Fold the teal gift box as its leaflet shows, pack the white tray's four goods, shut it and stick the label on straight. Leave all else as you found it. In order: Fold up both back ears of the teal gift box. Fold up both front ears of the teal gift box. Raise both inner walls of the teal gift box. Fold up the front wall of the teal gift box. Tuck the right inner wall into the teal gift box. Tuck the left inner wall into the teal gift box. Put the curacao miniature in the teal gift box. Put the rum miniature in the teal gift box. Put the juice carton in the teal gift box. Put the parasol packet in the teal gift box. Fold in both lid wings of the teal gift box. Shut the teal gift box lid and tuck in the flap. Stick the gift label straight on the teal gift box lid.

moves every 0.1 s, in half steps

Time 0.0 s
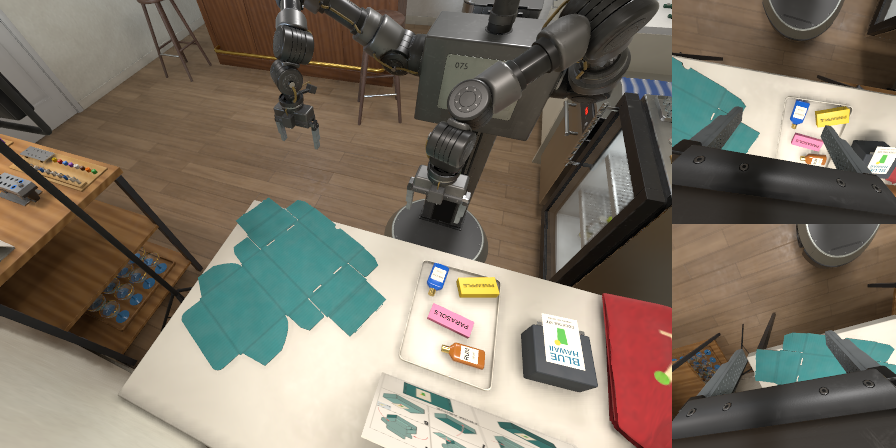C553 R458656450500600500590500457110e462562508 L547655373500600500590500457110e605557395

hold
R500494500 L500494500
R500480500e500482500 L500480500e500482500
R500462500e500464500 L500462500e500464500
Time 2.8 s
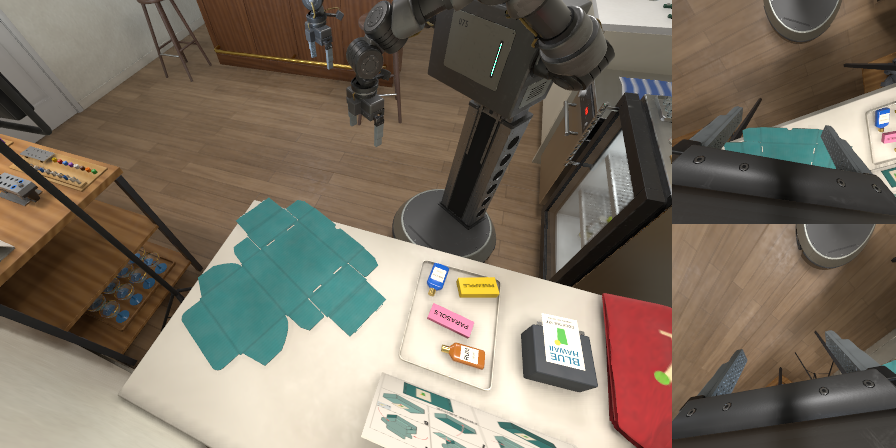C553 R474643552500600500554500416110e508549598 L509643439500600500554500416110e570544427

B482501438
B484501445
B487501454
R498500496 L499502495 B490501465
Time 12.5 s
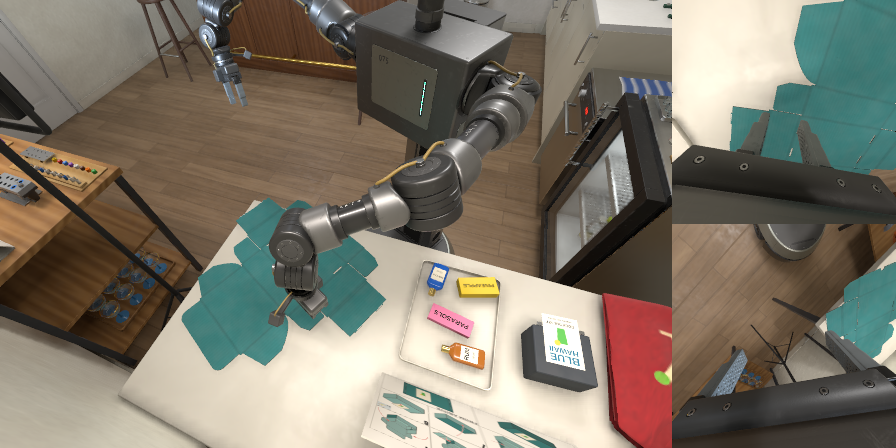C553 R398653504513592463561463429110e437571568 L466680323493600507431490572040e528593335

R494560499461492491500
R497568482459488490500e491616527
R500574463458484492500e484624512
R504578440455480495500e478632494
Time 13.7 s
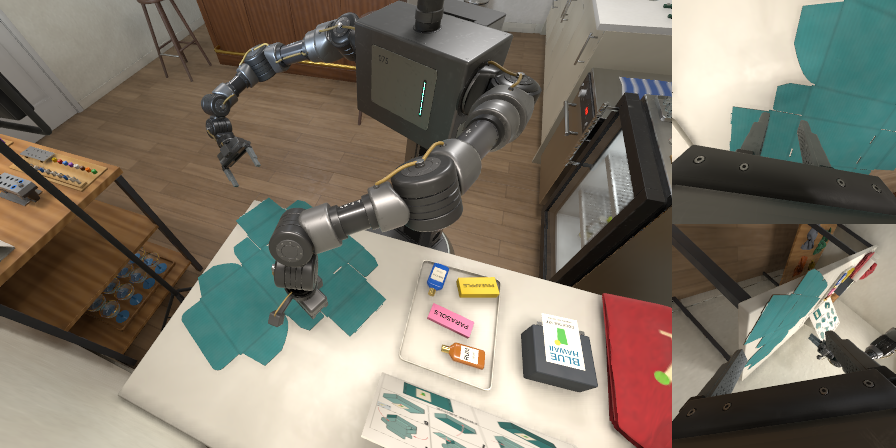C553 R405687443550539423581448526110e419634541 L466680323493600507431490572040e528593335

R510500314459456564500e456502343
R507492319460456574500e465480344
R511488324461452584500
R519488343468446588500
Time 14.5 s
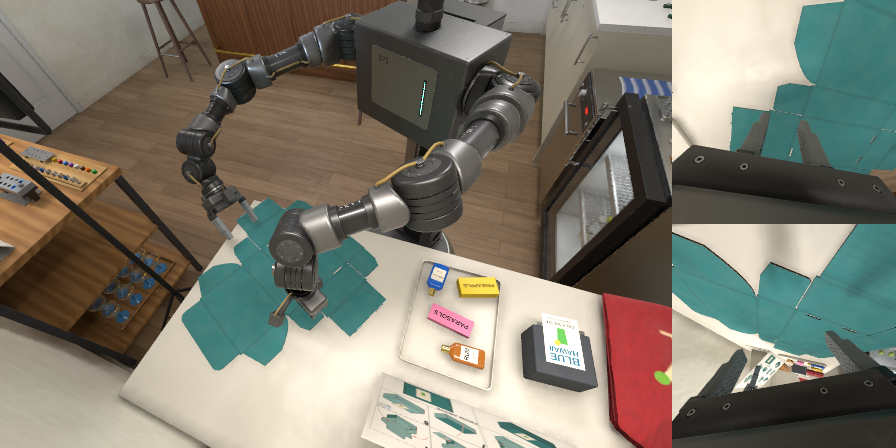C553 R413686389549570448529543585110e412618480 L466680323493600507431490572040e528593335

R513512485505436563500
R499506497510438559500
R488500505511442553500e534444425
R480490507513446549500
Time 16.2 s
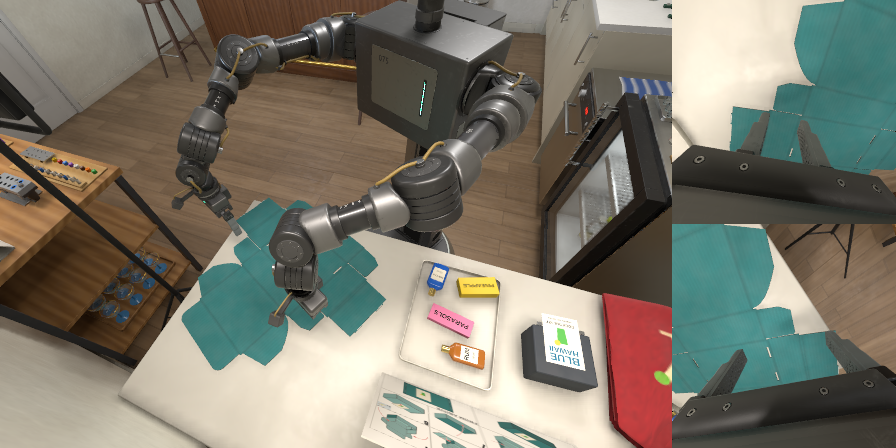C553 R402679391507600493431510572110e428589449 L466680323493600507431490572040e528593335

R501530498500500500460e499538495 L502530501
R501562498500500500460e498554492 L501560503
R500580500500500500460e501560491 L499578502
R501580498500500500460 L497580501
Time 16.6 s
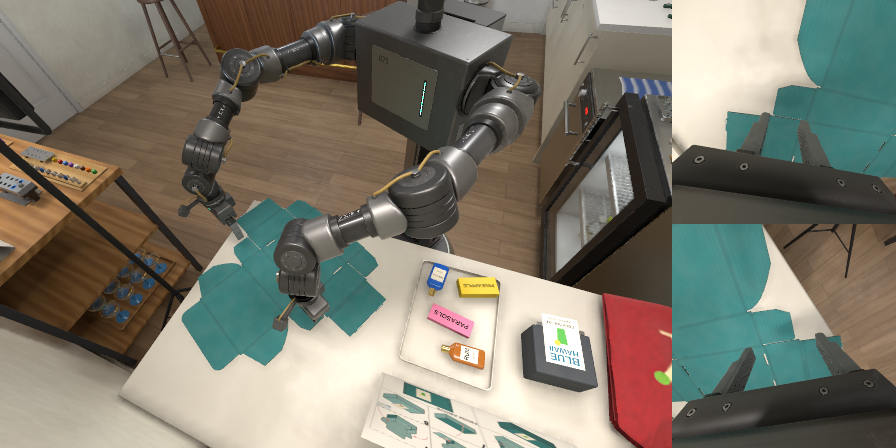C553 R402689391506600493431509572077e428598448 L466689324494600507431490572040e527599335

R503580499500500500463 L500580500
R504574500e512568484 L501574503
R503558499e515556490 L501558503
R500540500 L499538502
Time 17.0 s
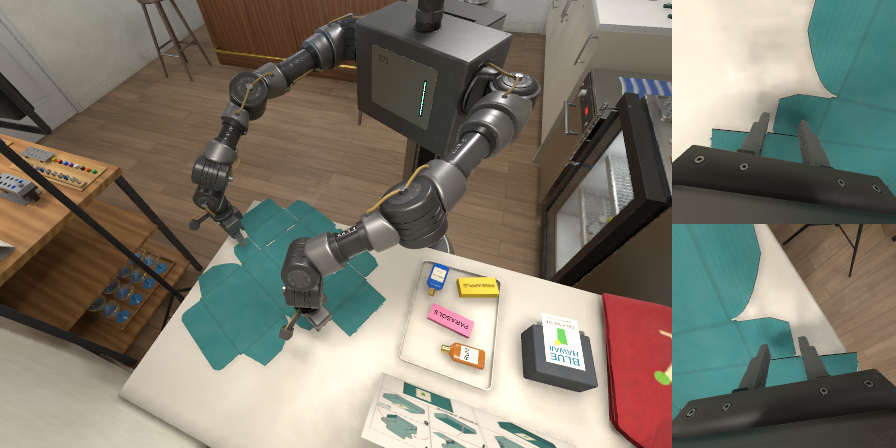C553 R403704390507600493431509572040e430611445 L466704324494600507431490572040e525610337

R500526500 L500524500
R502520501 L502518501
L502510501
R500508500 L500506500
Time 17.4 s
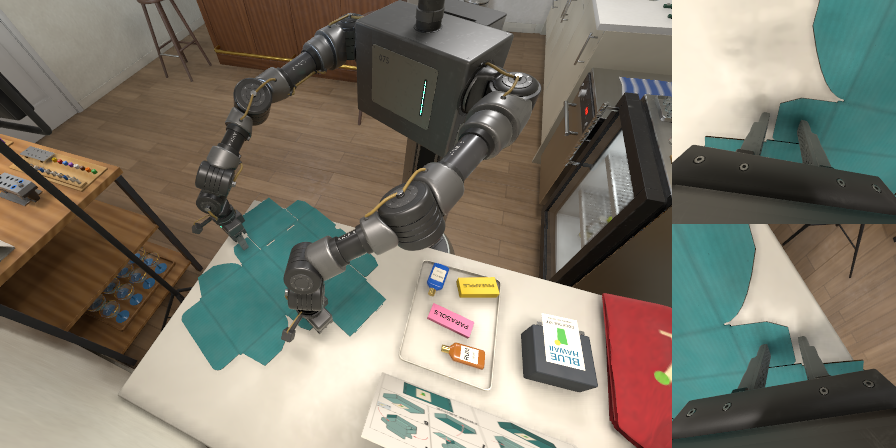C553 R403707390506600493431509572040e432614444 L466708324493600507431490572040e524612338

hold
hold
R505506496 L495504504
R509506492 L491504508
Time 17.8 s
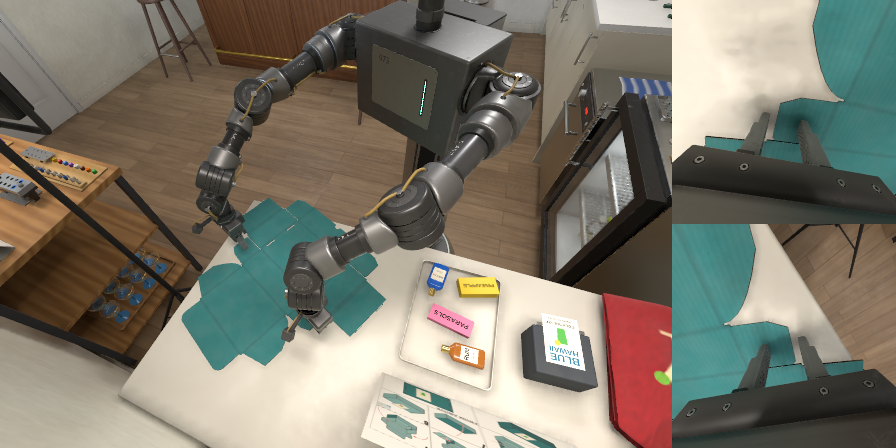C553 R403707390506600493431509572040e432614443 L466708324494600507431491572040e524612338

R512504486 L488502514
R516502484 L485502514
L490502510
R506500494 L495500504
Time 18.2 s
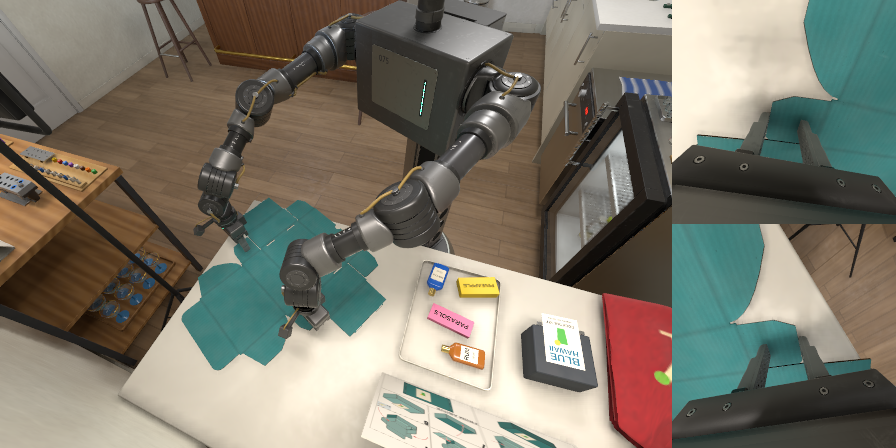C553 R404707389505600494431508572041e433614442 L465708326494600506431491572041e522612340

R505494496 L495494504
R506486494 L495484504
R507472492 L494472506
R510462490 L492462509
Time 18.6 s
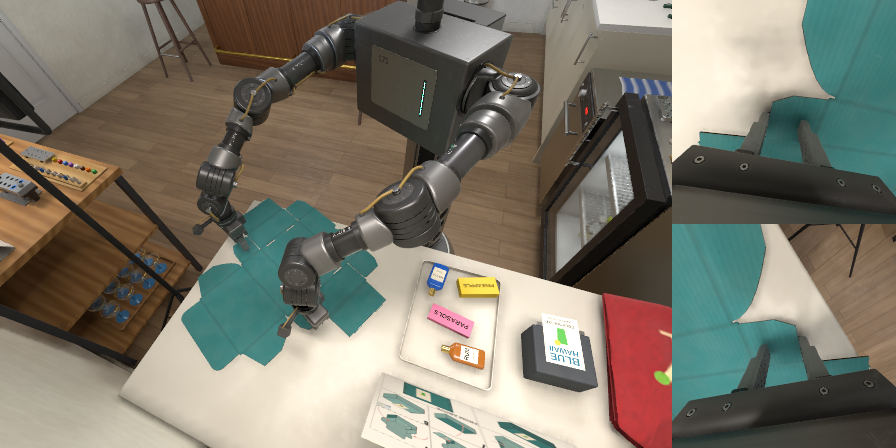C553 R404705388506600494431508572041e432612443 L464705326494600506431491572041e523610339

R515454486 L487456515
R521452480 L481450521
R528450472498500496500 L472450528
R528456472496500495500 L472456528504500505500
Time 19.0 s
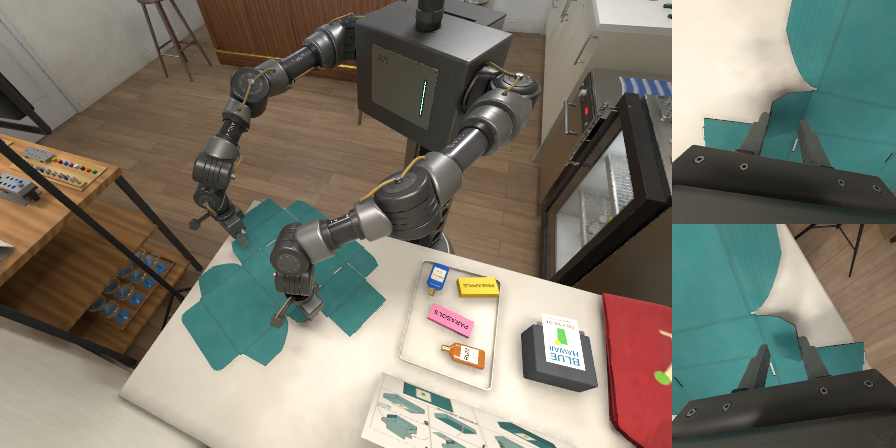C553 R407695385506600494432509572041e432605442 L462696329494600506431491572041e522604340

R507474492486498488500 L493474508514500512500
R482492520478498478500 L519492479522500522500
R467510534474500473500 L534510464527500525500
R470522531472502472500 L530522469528500528500
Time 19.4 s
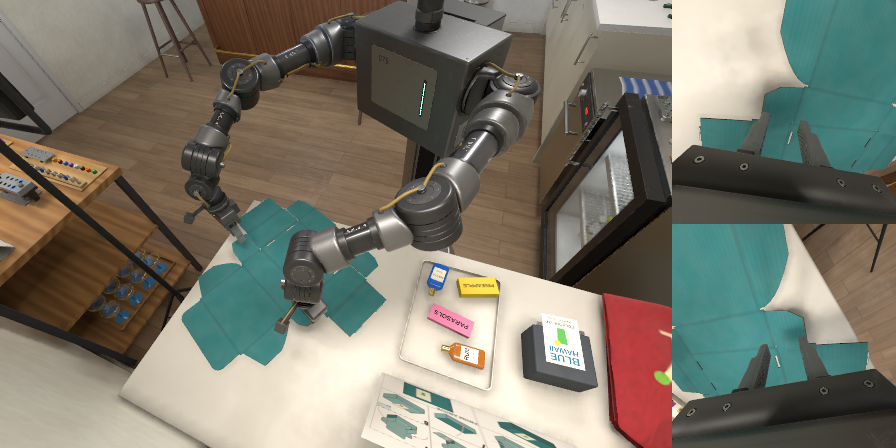C553 R406693387518597482433525570040e424605452 L463693327482597518433475570040e532605331

R480538523472500472500 L521538480528500528500
R488544514473500475500 L511544488526500527500
R508532491480500482500 L492534509520500518500
R527510469489500491500 L471510530510500510500
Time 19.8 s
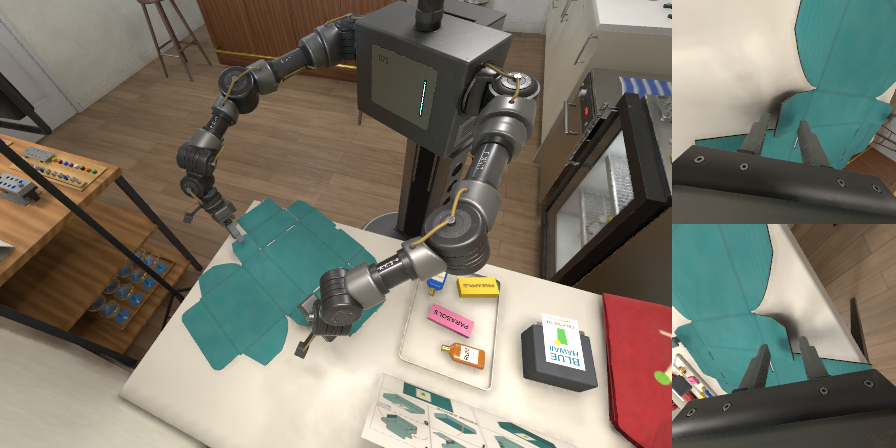C553 R403701390533588466439548564040e420615461 L466701325467588535439452563040e543615326

R541480457495500497500 L460480542504500505500
R542462459 L462460543
R545456454 L456456549
R550462450 L450464552
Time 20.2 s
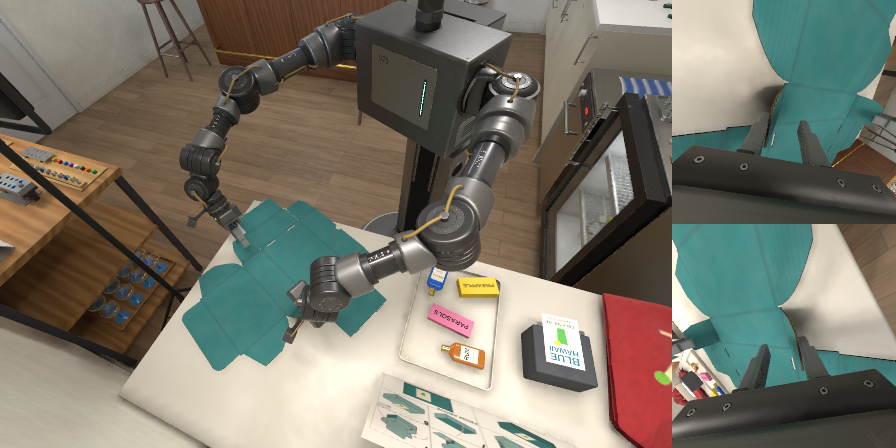C553 R412695381534587464440550563040e421612458 L457695333465587536440450562040e538613328

R552484445 L447484552
R553504443 L445502556
R548528449 L452526551
R540542458 L460542542
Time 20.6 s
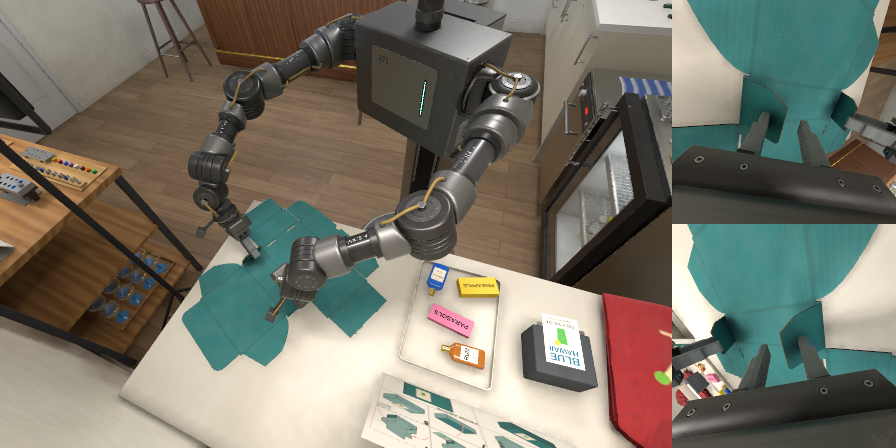C553 R422694370534587464440550563040e427613450 L447694344465587536440450562040e529614334

R529548473 L474548529
R517544482 L483544518
R508530493 L493530508
R503508499 L499508502
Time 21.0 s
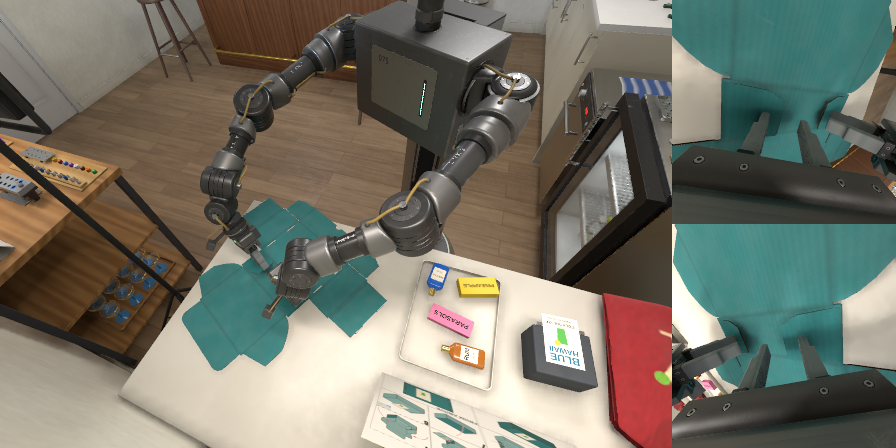C553 R426702366534587464440550563040e432619444 L443702348466587536440450563040e525619339

R500498500 L499504502
hold
hold
hold
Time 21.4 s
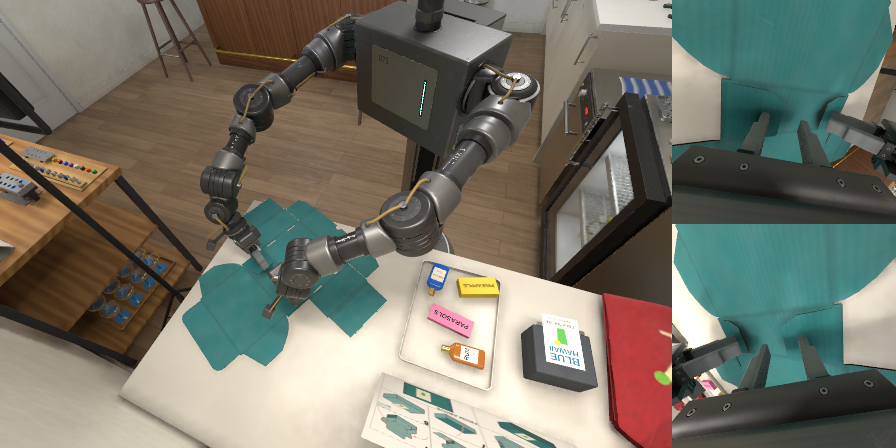C553 R426702366534587464440550563040e432619445 L443702348465587536440450562040e525619339

hold
L500500500
R498490503502500501500 L502488497498500499500
R491454508505500503500 L508452491496500495500
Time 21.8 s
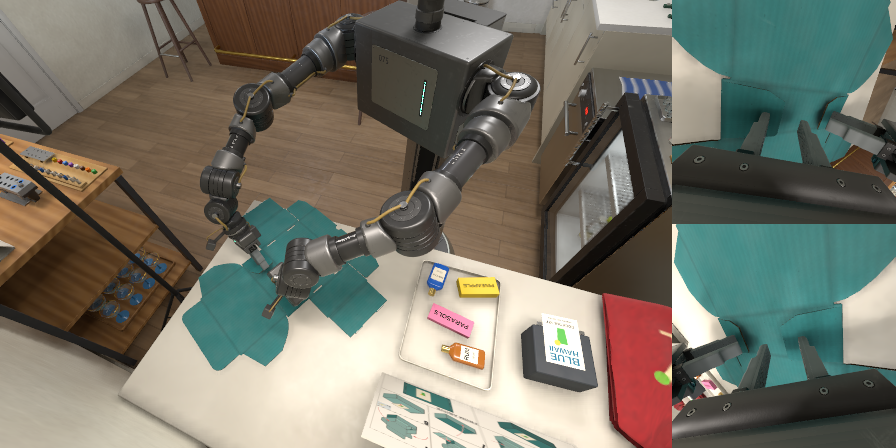C553 R426701366534587464440549563040e431618445 L443702348466587536440450563040e525618339

R483418518508500507500 L516416484492500493500
R481396526508500509500 L525400480491502492500
R482406543510500510500 L541408480490502490500
R483438573512500511500 L572438479489500487500
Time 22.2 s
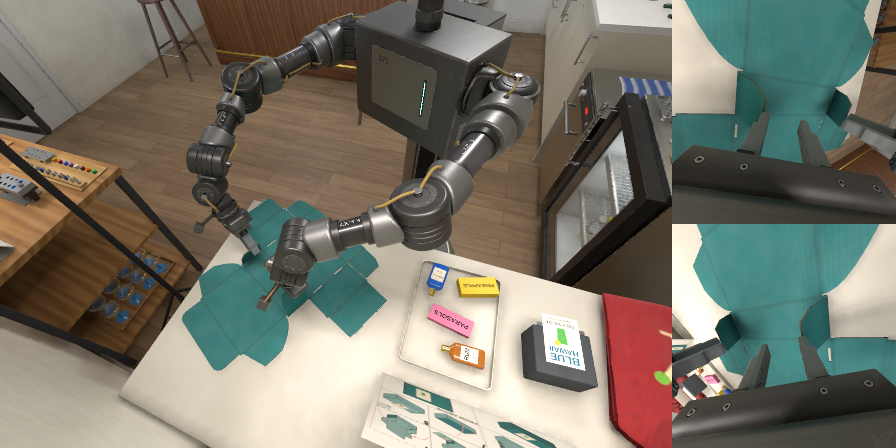C553 R422684371529591469437542566040e426604450 L448684344471591530438458566040e528605334

R483470601515500513500 L599470481486500485500
R486488617517500514500 L615488481484500484500
R495494617515498513500 L616494491486500485500
R514504616515498513500 L618504508487500486500
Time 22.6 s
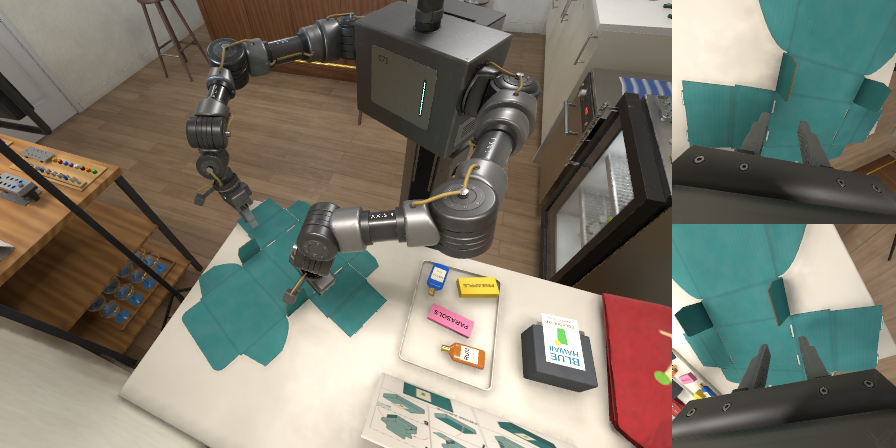C553 R420680393519596479434529569040e416596467 L469680341480596521434471569040e543598325

R532514608515500511500 L611514527487500486500
R552524599515500511500e481496554 L602524547487500486500e540498482
R563532591513500510500e486502540 L592532560489500487500e524504491
R568534586511500509500e491508527 L588536567490502490500e515512495
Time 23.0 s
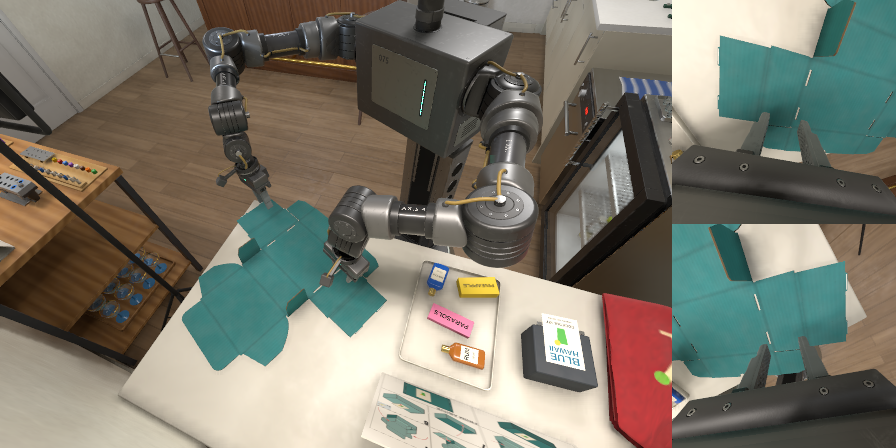C553 R429684413511599488432517571040e412595479 L490684349488599512432483571040e553598320

R569536584509500508500e493516521 L587538566492502491500e508514498
R569540577508500507500e495522513 L579540564495500493500e503522499
R557538561505500503500 L564538553
R534524533 L537524533499500497500
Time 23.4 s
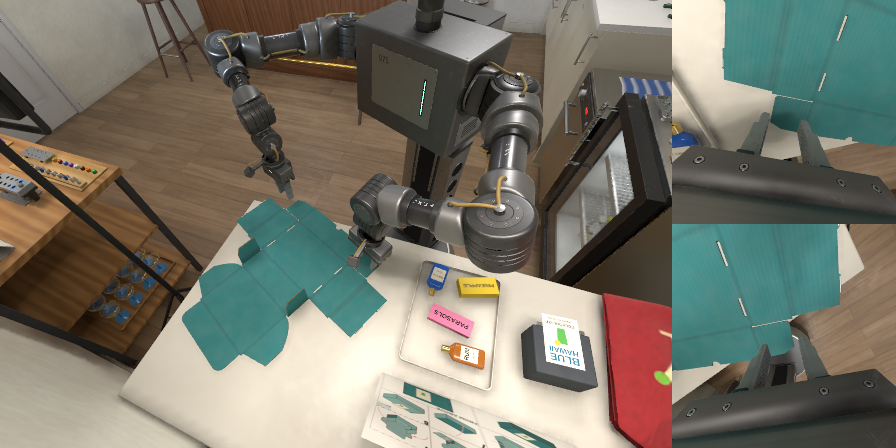C553 R442691429506600492432510572040e410599483 L506692361493599507431490572040e555602319

R512508511 L512508511
hold
hold
R502524497 L500524500
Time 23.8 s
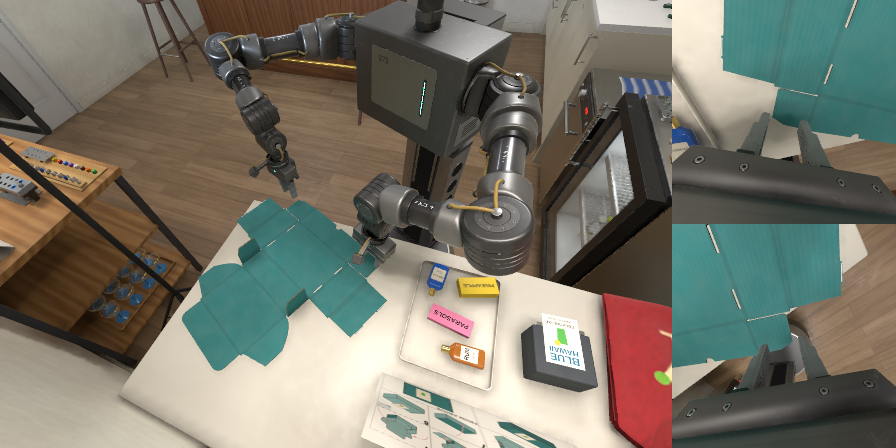C553 R444693430507600493432510572040e410600483 L508693363494600507431491572040e554603320

R505550496 L502548501
R506564494 L503564499
R503560495 L501560498
R504548498 L500548500
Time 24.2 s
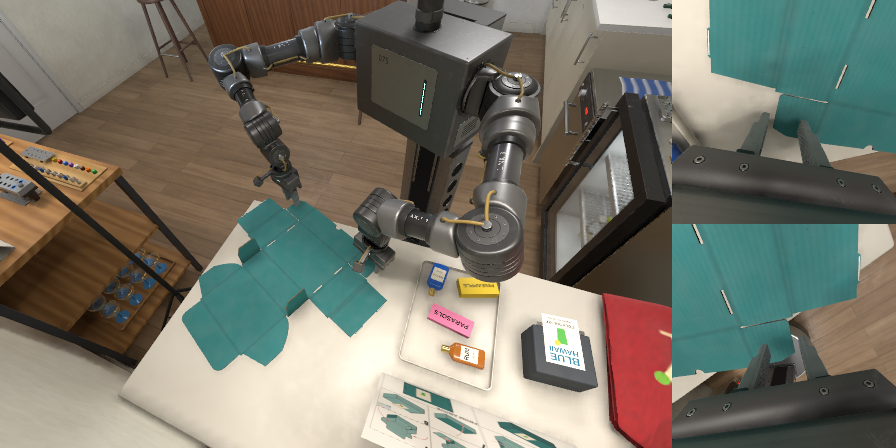C553 R444702429507600493432510572040e411608481 L508702363494600507431491572040e554611320

R502532501 L502532501
R503514499 L499516502
R505506496 L497506505
R510500490 L490502510
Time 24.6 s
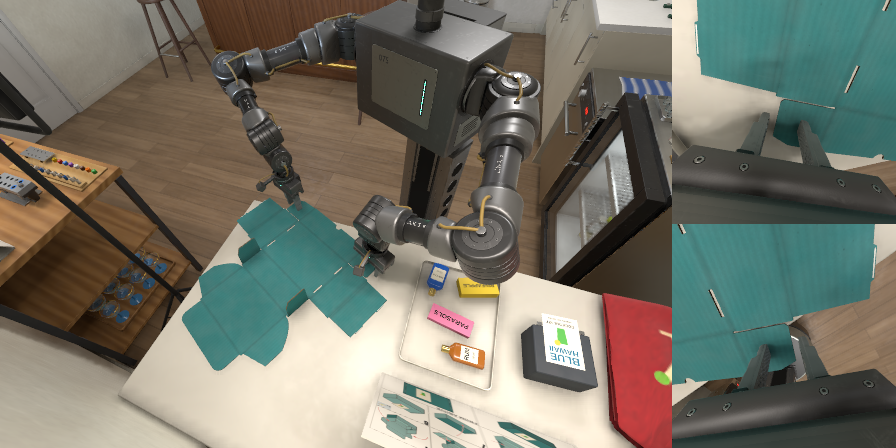C553 R445708429507600493432510572040e411612480 L508708363494600506431491572040e553615321

R513500485 L486502517
R509500489 L487502515
R503498495 L492500509
R502492497 L493494508
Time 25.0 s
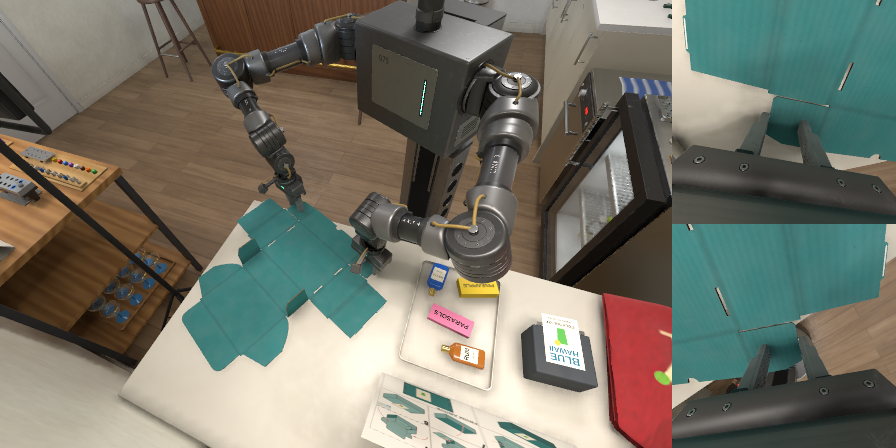C553 R447708427506600493432509572041e412612477 L507708364495600506431492572041e551615322

R502484497 L494486506
R506472494 L493472508
R509464492e501466491 L492464509
R515454486e504462486 L487456515e487462502
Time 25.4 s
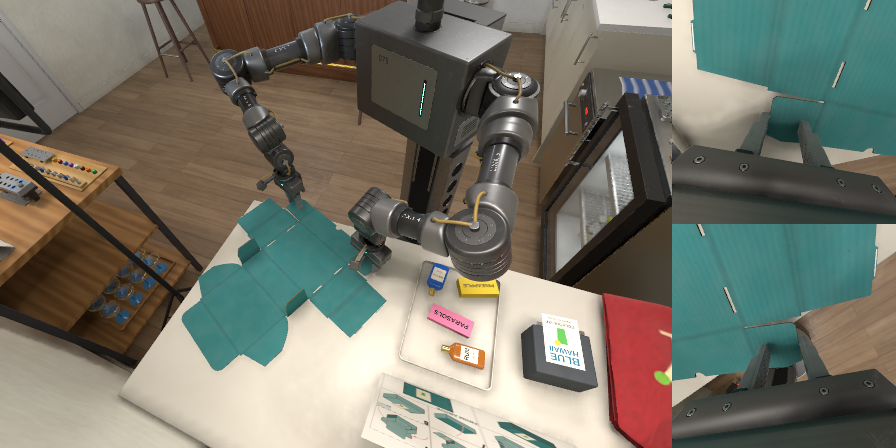C553 R447704427506600494432509572041e412608477 L506704365494600506431492572041e550612322

R521450480 L479450520e480462507
R528448472e504480489 L472448528e475462511
R526458471496500495500e507478483 L472456528504500505500
R504474493486500488500e485488542 L492472507514500512500
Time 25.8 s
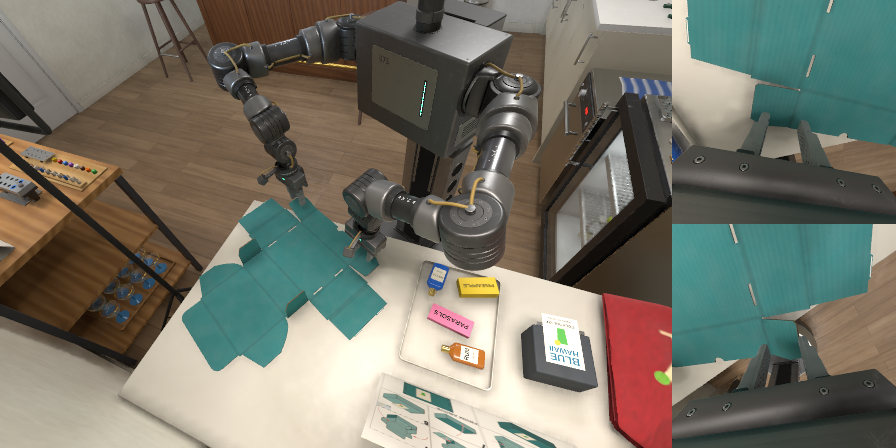C553 R451694423507599493432510572040e413603473 L502694369493600507431490572040e546605323

R476490521479500481500 L520488477523500520500
R469510538474500473500 L536510465527500525500
R474522533472500472500 L532522472528500528500
R480536523473500475500 L521536480526500527500
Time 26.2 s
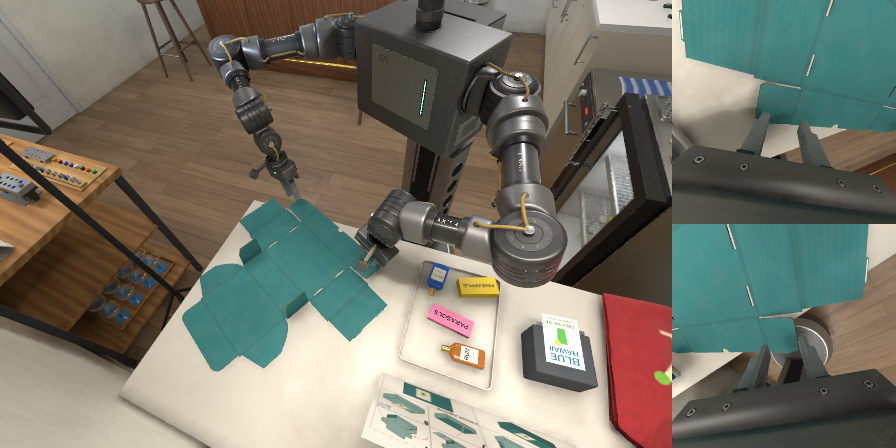C553 R447694427523595477435532569040e408607496 L507694365478595523435468569040e570610316

R486544513475500476500 L511544485525500524500
R506534490480500482500 L490534506520500518500
R525514473487502490500 L473514526512500511500
R536484461 L464484539
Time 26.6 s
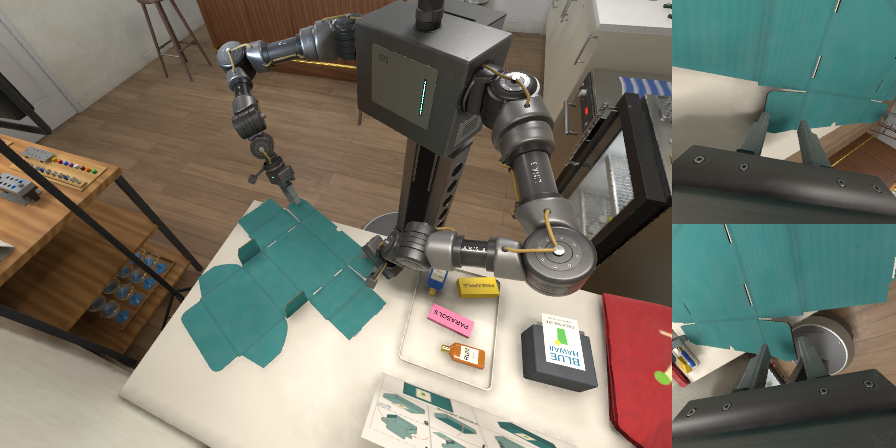C553 R447701426534587464440549563040e408617507 L506701365467587536440451563040e581619315

R539462460498500499500 L462462543
R542456455 L458456545
R549462452 L454462548
R551480447e507490428 L450482554e426492513
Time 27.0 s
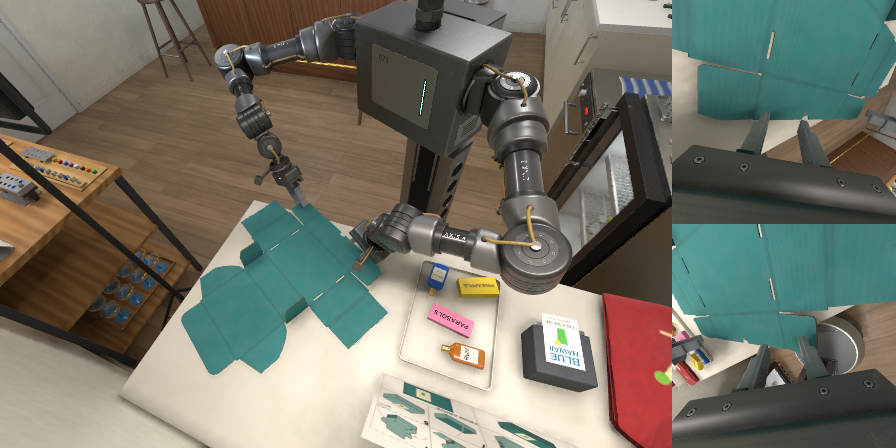C553 R456693418534587463440550563040e408614497 L497693374466587536440450563040e570617316

R552500445 L447500557e420502519
R548524449 L452524551
R541538457 L459538543
R530546469 L473546531
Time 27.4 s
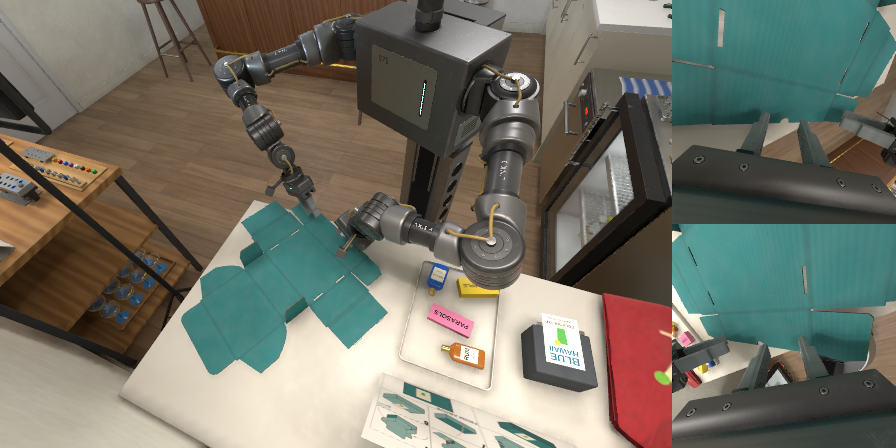C553 R465695408534587464440550563040e411617483 L488696384466587536440450563040e556620320

R520542481 L482542520
R509530492500500500500 L492528509
R501508498 L499508502
R493464508503500502500 L507464492497500498500
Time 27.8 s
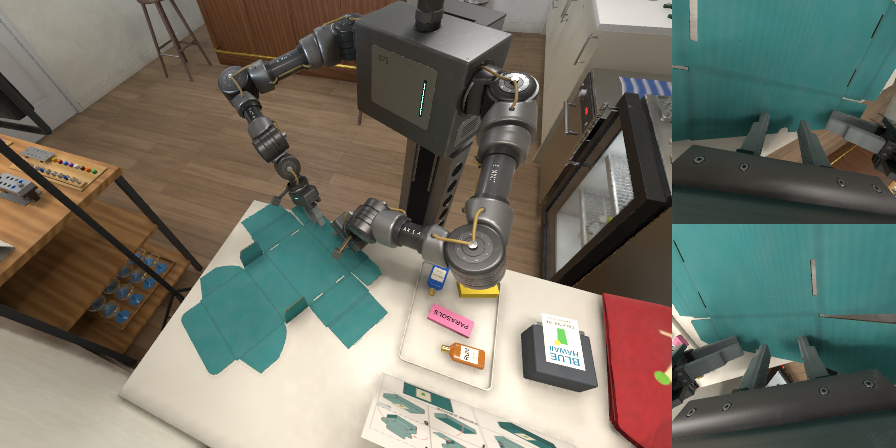C553 R468703404534587464440550563040e413622479 L485703387466587536440450563040e553625323

R486422517506500506500 L513422485494500494500
R479400520508500509500 L519398479491500492500
R470402524510500510500e491404504 L524402470490500490500e502406489
R444428533514500512500 L529430441486500488500e516412488
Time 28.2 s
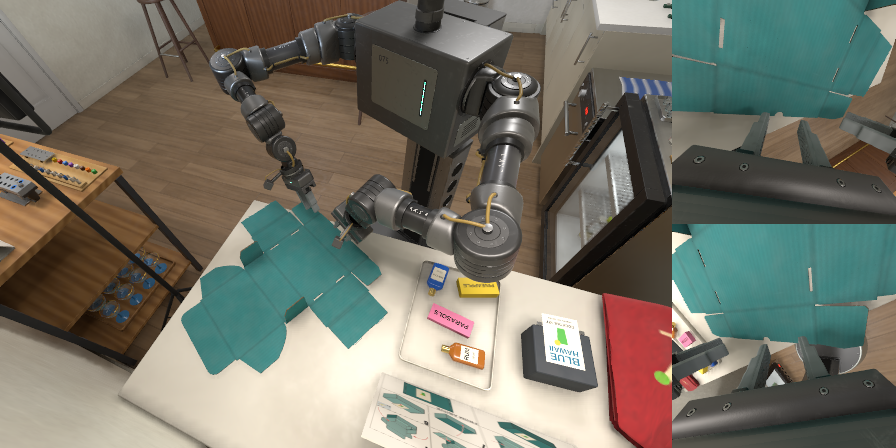C553 R465688408530590467438545565040e411607480 L488688384469590532439455565040e553610320

R414456541517500514500 L535458412484500484500
R394482543519500515500 L537482392482500483500
R388496539519500515500 L534494385482500483500
R386510534518500517500 L527508384484500484500
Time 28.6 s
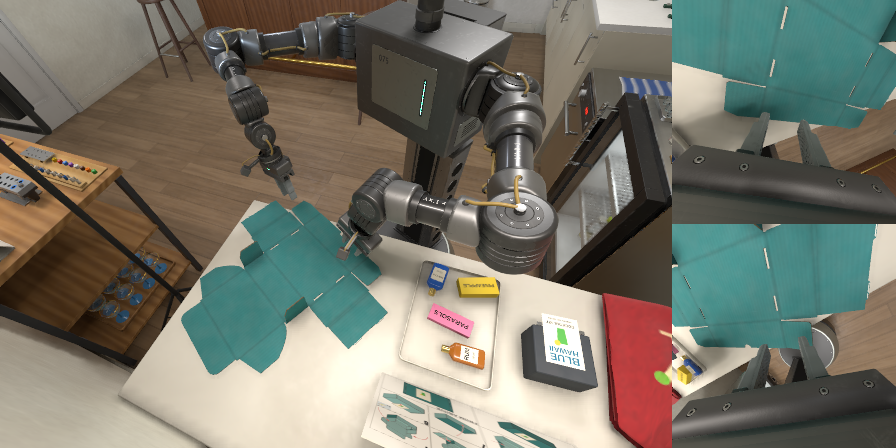C553 R444680417520596479434529570040e410597486 L495680363480596521434471570040e560599318

R386518526516500516500 L521516383484500484500
R383524523516500516500 L518524381484500484500
R387530520515500513500e504494486 L516530387486500485500
R406546515512500511500 L510546407487500490500
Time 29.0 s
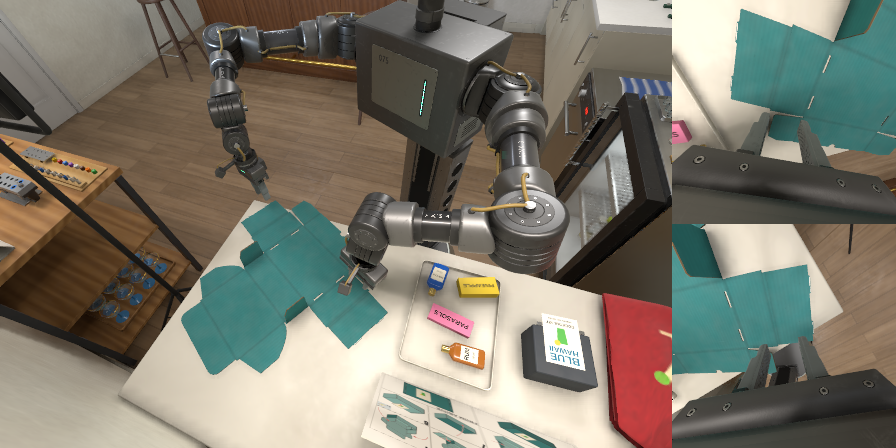C553 R421684422510599490432514572040e410595486 L499684339491599511432486572040e562598317

R431558508 L505558431491500495500
R460544505502500504500 L501544462
L500518484498500499500
R500502500
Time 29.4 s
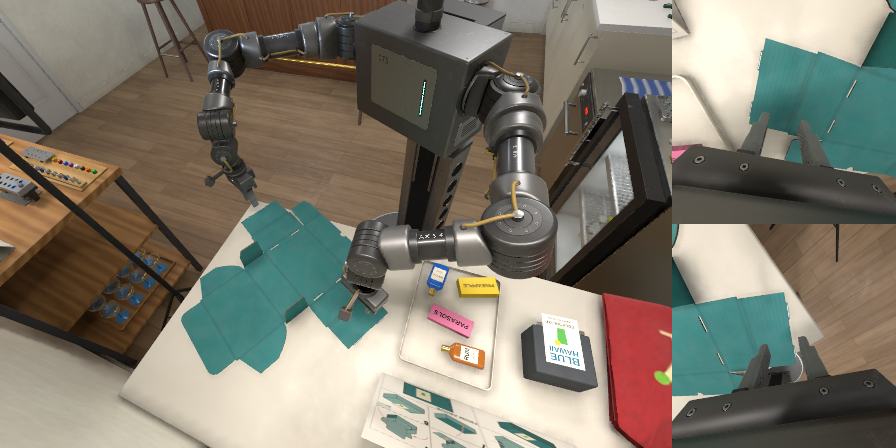C553 R411692423507600493432510572040e410599484 L500693329494600507432490572040e561602317

hold
hold
hold
R543484490500502500500 L499486522500502500500
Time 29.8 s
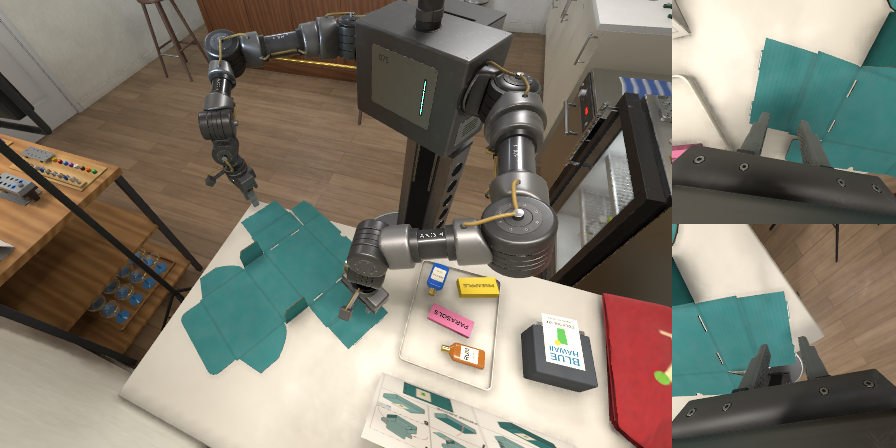C553 R411692423507600493432510572040e410599484 L500692330494600507432490572040e561602318

R585468480500504500500 L501470547500506500500
R611458476499506502500 L502460561500508500500e491470504
R610464480500506500500 L506466561500506500500
R604486495500506500500e512490468 L515484562500504500500
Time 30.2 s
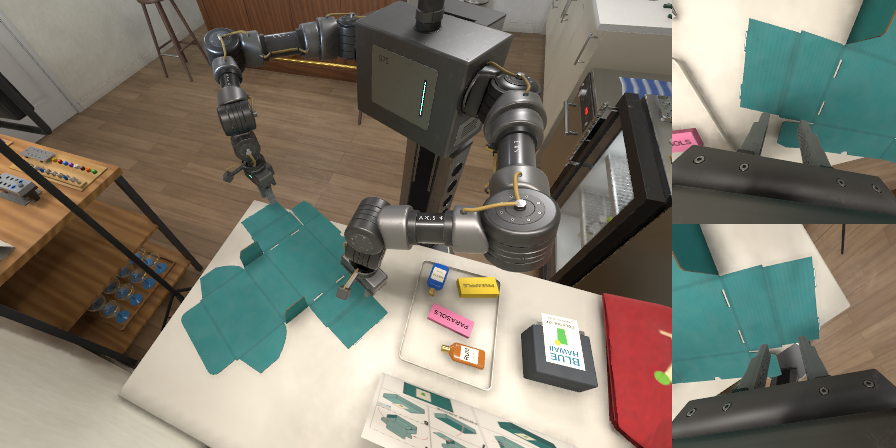C553 R431686419506600493434510575040e411596479 L500686340494600507435490575040e559597318

R593510510 L529510563500504500500
R583536529501502498500 L543534562
R569546537 L549546556
R541534528 L535534536
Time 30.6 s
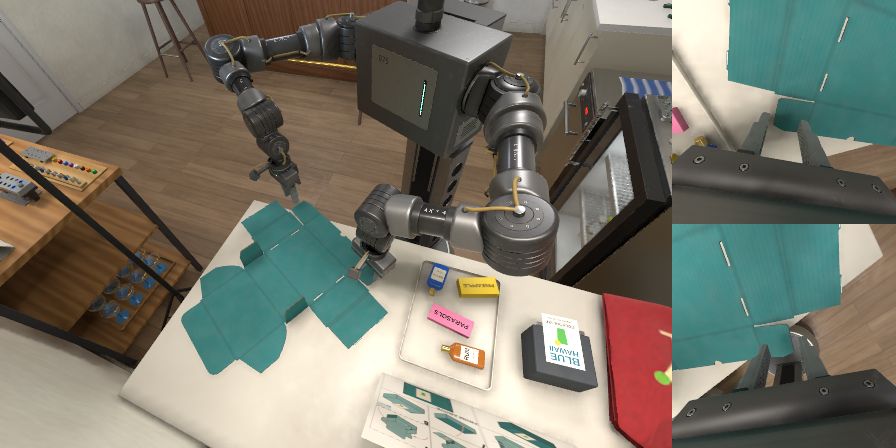C553 R448691423506600493436509576040e412600475 L508691352494600507436491576040e560601318

L514514512
R501502503 L502502501
hold
hold
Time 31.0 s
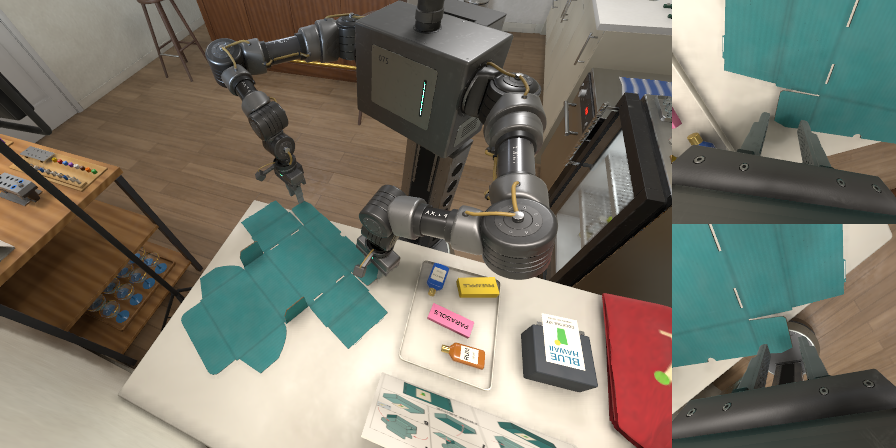C553 R450693425506600493436510576040e412601475 L510693354494600507436490576040e561603317

R501524498 L500524500
R501548498 L500548500
R501564498 L499562502
R501560498 L497560501
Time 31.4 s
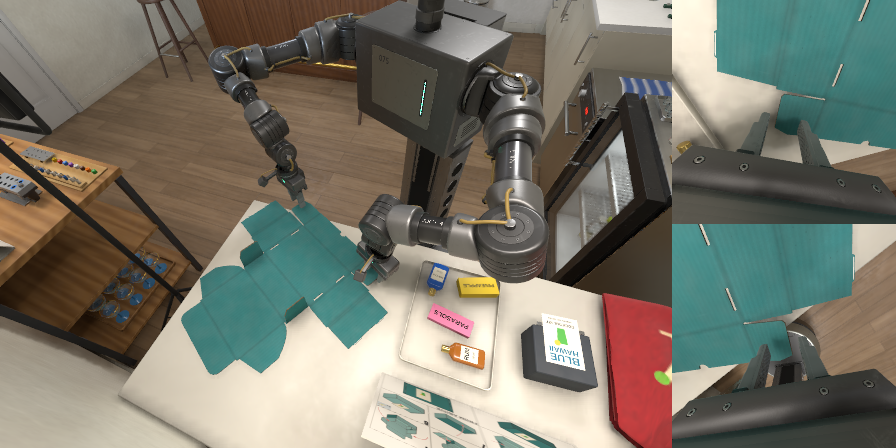C553 R450700424506600493436510576040e413607474 L510701354494600507436491576040e560608318

R502548501 L499548502
R502532501 L499532502500500500500
R503516499 L499516502
R505506496 L497506505
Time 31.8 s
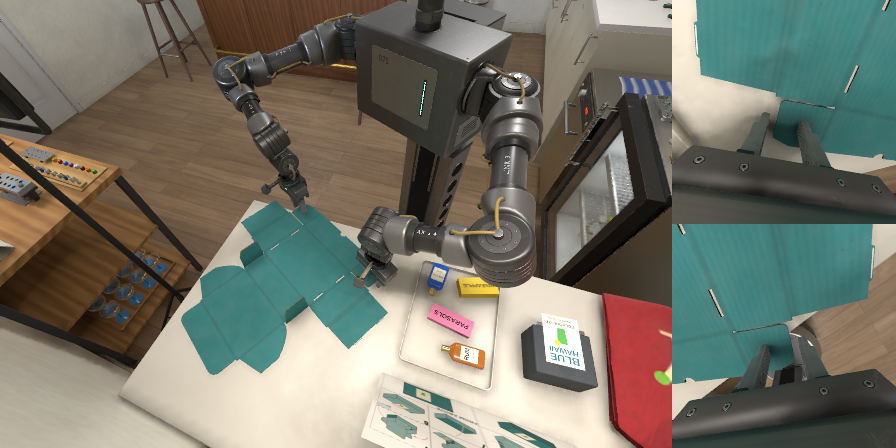C553 R450708424506600493436510576040e413613474 L509708354494600507436491576040e559613318

R509500489 L491504511
R512500484 L487502518
R509500489 L487502518
R503498495
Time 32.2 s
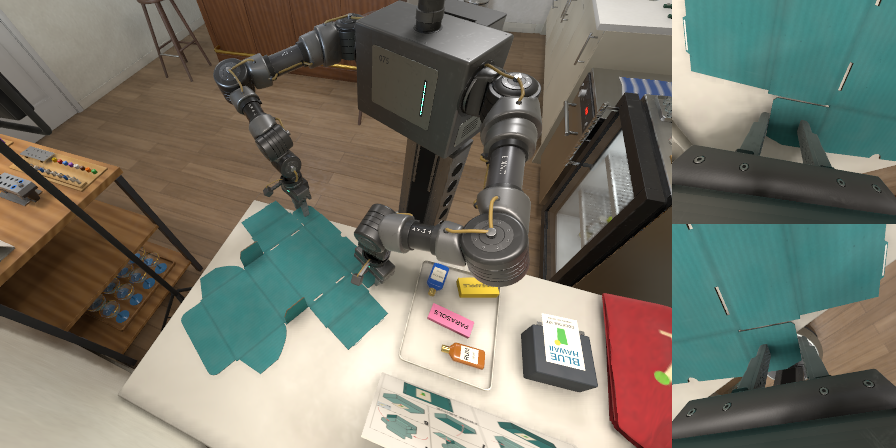C553 R452708422506600493436509576040e414613471 L508708356495600506436492576041e556614319

R501492498 L496494507
R502484497e500482496 L494486506e501488498
R506472494 L494474506e496476500
R509464492 L492464509
